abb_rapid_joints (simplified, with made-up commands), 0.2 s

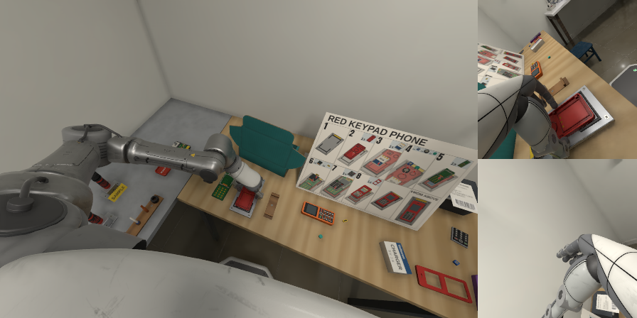R joints -55 94 85 139 -136 83 -21, 459 -491 1326, 97 3 -23, 2 -100 -3, 104, tips 9 -10 133, 25 112 135, 7 113 135, -11 113 131. L joints 43 51 -74 129 60 -50 -17, 416 61 823, 5 0 -100, 14 99 0, 38, tips 13 -14 132, 16 -87 132, 7 -48 70, -11 -46 61. Torso joints 761. Base. Head 15 54. Camera 123 17 1450, 57 15 -81, 26 -97 0
T_ROB_R: MoveAbsJ [-55.4,93.6,84.6,139.4,-135.8,83.4,-20.8], v10, fine, tool0;
T_ROB_R: g_MoveTo 103.7;
T_ROB_R: Set_thumb [8.8,-9.9,133.1];
T_ROB_R: Set_index [24.9,112.2,134.9];
T_ROB_R: Set_middle [6.5,112.7,135.4];
T_ROB_R: Set_ring [-11.4,113.1,131.4];
T_ROB_L: MoveAbsJ [42.6,50.7,-73.9,128.9,60.3,-49.6,-17.0], v10, fine, tool0;
T_ROB_L: g_MoveTo 37.5;
T_ROB_L: Set_thumb [12.8,-14.1,131.5];
T_ROB_L: Set_index [16.3,-87.5,132.4];
T_ROB_L: Set_middle [6.7,-48.2,69.8];
T_ROB_L: Set_ring [-10.9,-45.7,61.5];
Set_torso [761.3];
Set_base [0.0,0.0,0.0];
Set_head [15.0,54.0];

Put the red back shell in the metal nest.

T_ROB_L: MoveAbsJ [42.8,50.8,-73.8,129.3,60.5,-49.9,-16.7], v20, fine, tool0;
T_ROB_L: g_MoveTo 41.4;
T_ROB_L: Set_thumb [12.9,-11.3,131.5];
T_ROB_L: Set_index [16.8,-89.5,132.9];
T_ROB_L: Set_middle [7.0,-47.7,70.0];
T_ROB_L: Set_ring [-10.9,-45.4,61.7];
Set_head [14.9,54.0];
